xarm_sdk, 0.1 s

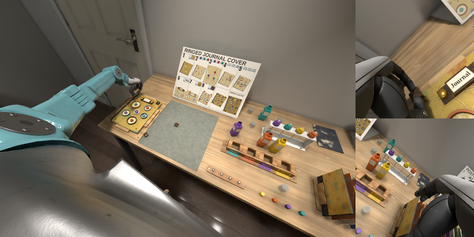R 400 -304 230, 0 0 -100, 100 0 0, 96, tips 15 -12 123, 21 106 124, 4 106 125. L 518 616 43, 0 0 -100, -99 -14 0, 7, tips 19 -31 107, 18 -61 108, 7 -44 63. Base. Head 34 51. Camera 117 43 599, 52 35 -78, 56 -83 0
right.set_servo_cartesian([400.0, -304.2, 229.9, -179.9, 0.0, 90.0])
right.set_gripper_position(850)
right.move_thumb(15.0, -12.0, 123.1)
right.move_index(21.2, 105.6, 124.3)
right.move_middle(4.0, 106.3, 125.3)
left.set_servo_cartesian([518.1, 616.2, 43.4, -179.8, -0.1, -82.1])
left.set_gripper_position(58)
left.move_thumb(19.2, -31.4, 107.1)
left.move_index(17.7, -61.5, 108.1)
left.move_middle(6.6, -44.4, 63.0)
base.move(0.0, 0.0, 0.0)
head.move(34.1, 51.0)

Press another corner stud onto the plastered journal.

right.set_servo_cartesian([399.9, -304.3, 229.5, -180.0, 0.0, 90.1])
left.set_servo_cartesian([518.0, 615.8, 43.7, -179.8, -0.1, -82.1])
left.set_gripper_position(0)
left.move_thumb(20.9, -47.7, 98.1)
left.move_index(20.6, -45.7, 99.2)
left.move_middle(6.6, -44.5, 62.9)
base.move(0.0, 0.1, 0.0)
